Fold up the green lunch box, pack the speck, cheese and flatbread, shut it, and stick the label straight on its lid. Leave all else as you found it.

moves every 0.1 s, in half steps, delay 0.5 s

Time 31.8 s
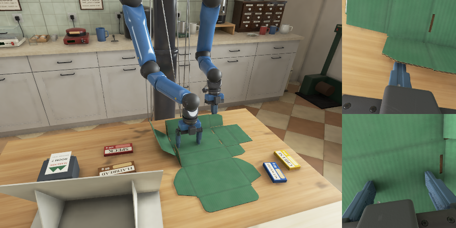C532 R524675453500600499404500472093e475605515 L564668506507597476404500471000e553609599

L533494434504500502500
L523496436506500501500
L509498438506500501500
L496500437507500503500
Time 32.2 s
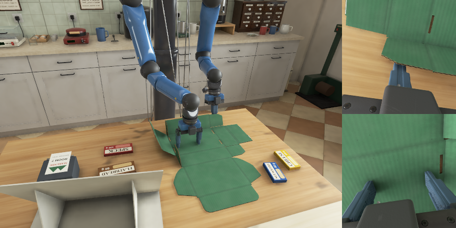C532 R524675453500600499404500472093e475605515 L565668504507597476404500471000e553610596

L484502440511500505500
L471504445514500504500
L459506455514500504500
L452506465514500504500
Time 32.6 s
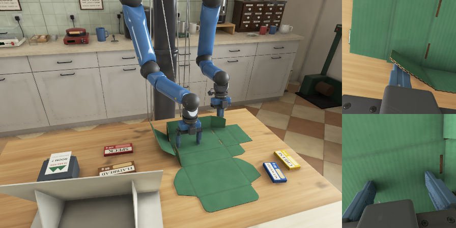C532 R524675453500600499404500472093e475605515 L569667492507598479404500471000e554612584

L451508477514500504500
L452510489513500506500
L458510500509500504500
L464508506505500503500
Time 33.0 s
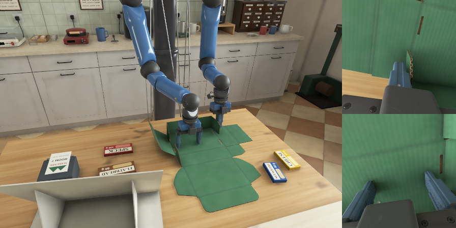C532 R524675453500600499404500472093e475605515 L563667479504599488404500471000e556612565

L469510510
L477510511502500501500
L486506507
L497500501
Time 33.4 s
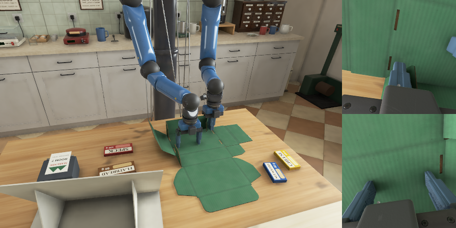C532 R524675453500600499404500472093e475605515 L553668477501600496404500471000e555612559

L530472492498500499500
L567442484494500499500
L581428491494500499500
R494536504502498501500 L579432495496500500540
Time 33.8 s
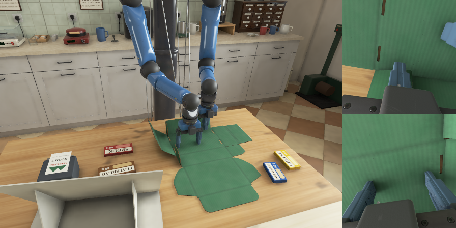C532 R524675453500600499404500472093e475605515 L547669481501600498404500471000e554612561

L572456463498500504540
L564484424501500507540
L556508402503500508540
L551526400502500505540
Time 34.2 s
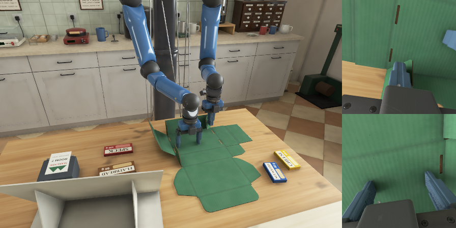C532 R524675453500600499404500472093e475605515 L556660480501600494404499471000e555612561

L540548408505500504540
L530568421505500504540
L521570441504500502540
L512564459504500500540
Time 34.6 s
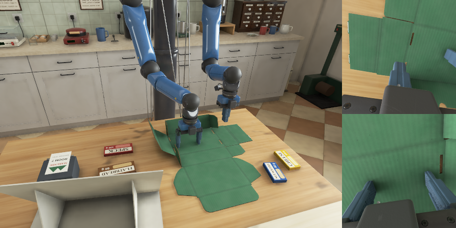C532 R524675453500600499404500472093e475605515 L572653467496600494404495471009e560609547

L503558475502500501528
L495552487
L496532494
L500514496
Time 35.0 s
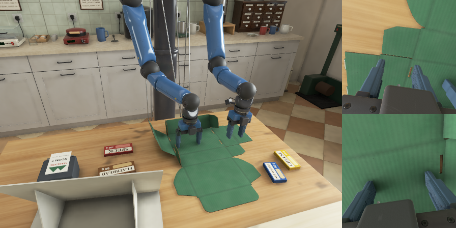C532 R524675453500600499404500472093e475605515 L579665450493600497405493471066e565601529

hold
hold
R498536504 L494506493
R502536505 L489506491
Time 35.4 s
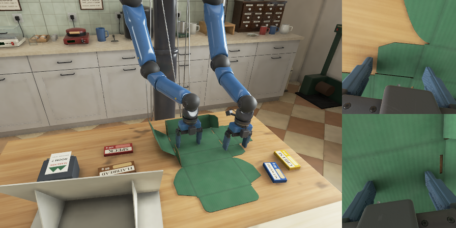C532 R524675453500600499404500472093e475605515 L579674448493600498405493471094e566598524

L487506490
L491506491
L491504491
hold
L493498492
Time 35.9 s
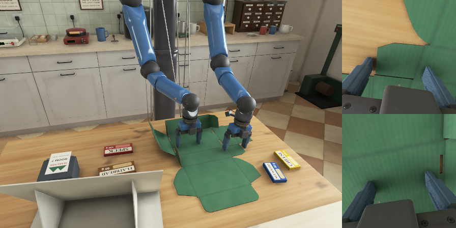C532 R524675453500600499404500472093e475604514 L578674447494600498405493471094e565597524

L491492491
L491488491
L489484491
L487482490
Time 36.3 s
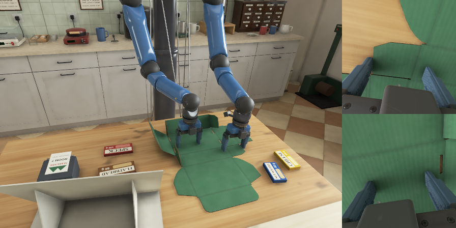C532 R524675453500600499404500472093e475604514 L577674447495600498404494471094e565597524

L484482491
L483482490
L479480488500502504500
L477480487
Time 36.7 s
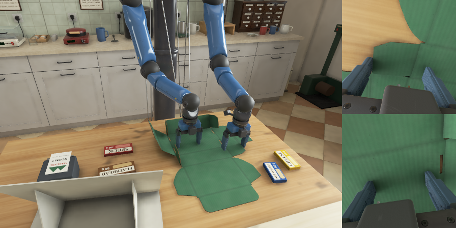C532 R524675453500600499404500472093e475604514 L577672447495600498405495471094e565598524

L474482486
L472486485
L470488484498500508500
L465488481495500515500
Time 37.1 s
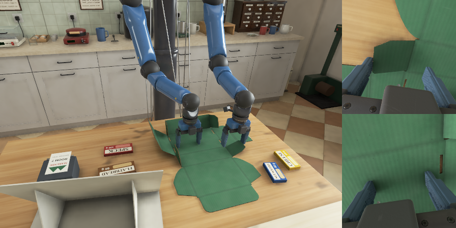C532 R524675453500600499404500472093e475604514 L576667447495600498404495471094e564598525

L458486476492502527500
L455494473491502533500
L456506471489502534500
L458522467489502534500
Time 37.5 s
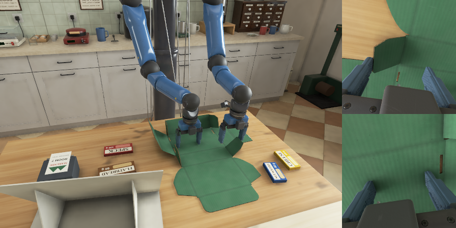C532 R524675453500600499404500472093e475604514 L571660445496600498404495471094e562598524

L462536467489502533500
L470548471489502528500
L474530475491502524500
L476522485494502517500
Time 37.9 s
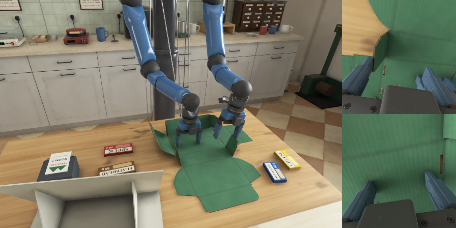C532 R524675453500600499404500472093e475604514 L562654443480598494406479471094e563598523

L478524490495500511500
L483530490
L489530491
L497522492
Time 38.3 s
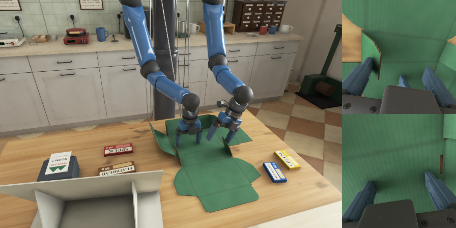C532 R524675453500600500404500472093e475605515 L554659438462592489412460473094e564597522

L506506496
L529470504502500496500
L552438515502500490486
L565432530503500479500
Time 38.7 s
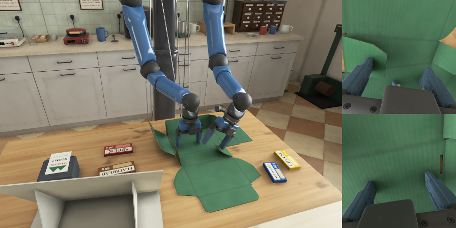C532 R524675453500600499404500472093e475604514 L549664436456589486415454475094e563596521

L569442545503500470500
L572472559504500473500
L578500569505498480500
L580514574507498485500
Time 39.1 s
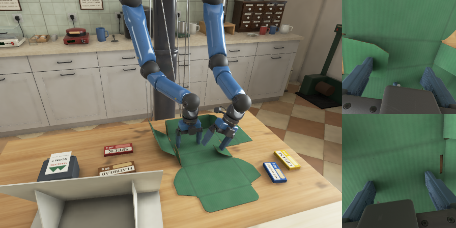C532 R524675453500600500404500472093e475604514 L551662437457589486414455475094e564597522

L579520576507500485500
L577528577507500485500
L569538574509500486500
L559558567512500488500
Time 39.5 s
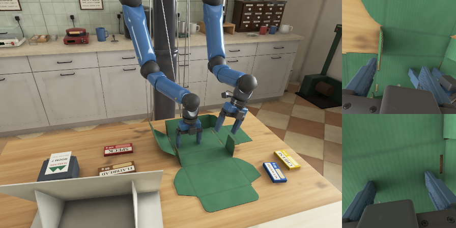C532 R524675453500600499404500472093e475604514 L567649449476596487407473474080e565604535

L547574557513500491500
L531574538510500493500
L517562521506498496500
L506554507
